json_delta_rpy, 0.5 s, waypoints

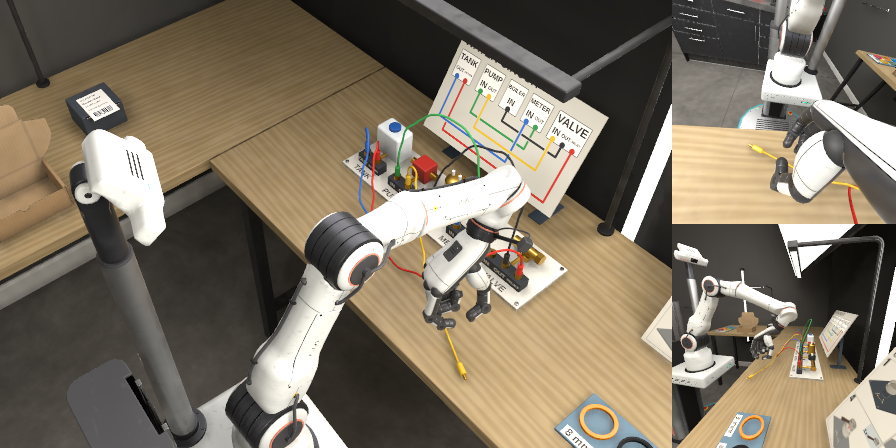R 501 -32 80, -1 -36 -93, -95 31 -10, 9, tips 25 45 155, 25 89 157, 9 62 105, -14 57 94, -30 56 85. Base. Camera -172 -607 1373, 36 55 -75, 81 -58 -3

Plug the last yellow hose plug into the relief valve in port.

{"arm": {"position": {"x": -1.2, "y": -3.2, "z": -37.8}, "rotation": {"roll": -5.4, "pitch": 5.7, "yaw": 2.6}, "thumb": {"thumb_x": 0.3, "thumb_y": 0.0, "thumb_z": 0.5}, "index": {"index_x": 0.1, "index_y": -0.4, "index_z": -0.2}, "middle": {"middle_x": -0.1, "middle_y": 0.2, "middle_z": 0.3}, "ring": {"ring_x": 0.1, "ring_y": 0.2, "ring_z": -0.1}, "little": {"little_x": 0.1, "little_y": 0.0, "little_z": -0.7}}, "base": {"forward": 0.0, "left": 0.1, "turn_left": 0.0}}
